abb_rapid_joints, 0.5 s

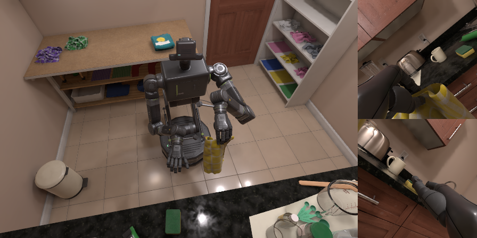R joints 31 6 -26 118 -37 -69 38, 595 -157 890, 69 -20 -69, 67 -18 72, 0, tips 64 95 79, 23 80 105, 5 85 111, -13 78 106, -32 68 91. L joints 78 17 -39 118 21 -101 42, 558 60 1059, 49 -9 -87, -86 14 -50, 0, tips 16 -38 125, 19 -53 126, 4 -53 125, -12 -46 121, -28 -49 109. Torso joints 183. Base. Camera 973 -188 1863, -59 8 -80, 19 98 -4
T_ROB_R: MoveAbsJ [31.2,6.3,-26.5,117.6,-37.4,-69.4,38.2], vmax, fine, tool0;
T_ROB_R: g_MoveTo 0.0;
T_ROB_R: Set_thumb [64.4,95.3,79.4];
T_ROB_R: Set_index [23.2,80.1,105.1];
T_ROB_R: Set_middle [4.8,84.6,110.8];
T_ROB_R: Set_ring [-13.3,78.4,106.0];
T_ROB_R: Set_little [-31.6,68.3,90.8];
T_ROB_L: MoveAbsJ [77.5,17.0,-38.7,117.8,21.2,-101.5,42.3], vmax, fine, tool0;
T_ROB_L: g_MoveTo 0.1;
T_ROB_L: Set_thumb [16.3,-37.9,125.4];
T_ROB_L: Set_index [19.0,-52.9,126.2];
T_ROB_L: Set_middle [3.9,-53.0,125.2];
T_ROB_L: Set_ring [-12.2,-46.3,120.8];
T_ROB_L: Set_little [-27.8,-48.6,109.3];
Set_torso [183.5];
Set_base [0.0,0.0,0.0];

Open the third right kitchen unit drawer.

T_ROB_R: MoveAbsJ [31.2,6.4,-26.4,117.6,-37.4,-69.3,38.2], vmax, fine, tool0;
T_ROB_L: MoveAbsJ [77.5,16.9,-38.7,117.8,21.2,-101.4,42.3], vmax, fine, tool0;
T_ROB_L: Set_thumb [17.8,-64.0,114.6];
T_ROB_L: Set_index [19.4,-37.6,120.5];
T_ROB_L: Set_middle [4.4,-46.9,122.1];
T_ROB_L: Set_ring [-12.3,-46.5,120.9];
